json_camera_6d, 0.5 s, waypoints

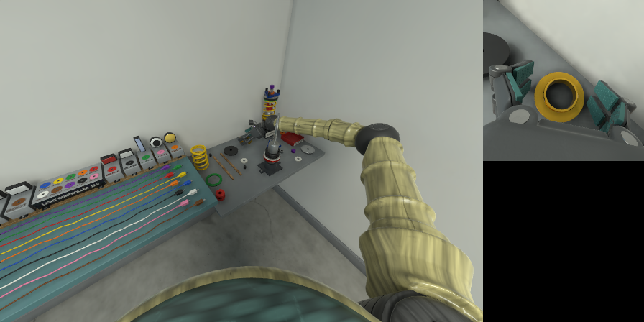R 18 -155 1060, -69 27 67, 41 -62 67, 102. Base. Camera 1344, 0 -74 -67
{"arm": {"position": [0.018, -0.155, 1.060], "rotation": [-0.592, -0.741, -0.317, 0.413, -0.617, 0.670], "gripper": 0.102}, "base": [0.000, 0.000, 0.000]}

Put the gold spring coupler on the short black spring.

{"arm": {"position": [0.016, -0.154, 1.059], "rotation": [-0.593, -0.740, -0.317, 0.411, -0.617, 0.671], "gripper": 0.102}, "base": [0.000, 0.000, 0.000]}
